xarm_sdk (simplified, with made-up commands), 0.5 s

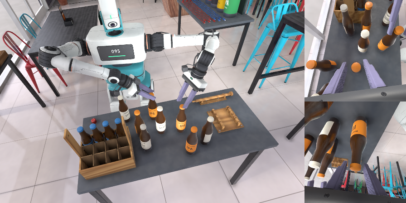R 299 192 216, -14 70 -70, -98 -19 0, 48. L 408 355 253, 18 -38 -91, -90 -43 0, 48. Base. Camera 1031 239 936, -68 -5 -73, 1 100 -7
right.set_servo_cartesian([298.5, 192.1, 215.6, -180.0, 45.2, -79.0])
right.set_gripper_position(318)
left.set_servo_cartesian([407.8, 354.9, 253.2, -180.0, -24.6, -64.5])
left.set_gripper_position(319)
base.move(0.0, 0.0, 0.0)

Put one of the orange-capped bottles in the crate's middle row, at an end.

right.set_servo_cartesian([298.6, 192.2, 210.7, -180.3, 44.8, -79.3])
right.set_gripper_position(52)
left.set_servo_cartesian([407.8, 355.0, 253.1, -180.0, -24.6, -64.5])
base.move(0.0, -0.1, 0.0)
